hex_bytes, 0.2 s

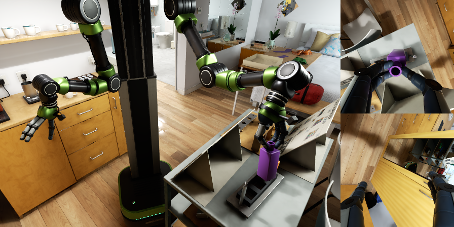R -574 546 684, -31 77 -56, -8 -61 -79, 126, tips 0 -75 146, 12 74 147, -12 74 147. L 341 453 526, 12 97 -20, -95 5 -29, 13, tips 0 15 143, 12 -16 146, -12 -14 145. Base. Camera 744, 0 53 85, 100 0 0

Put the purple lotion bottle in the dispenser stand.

8008008008008008000008008008008008008008008008007CC8A6A8E8306B55F2FFF800800800800800800800800800800800800
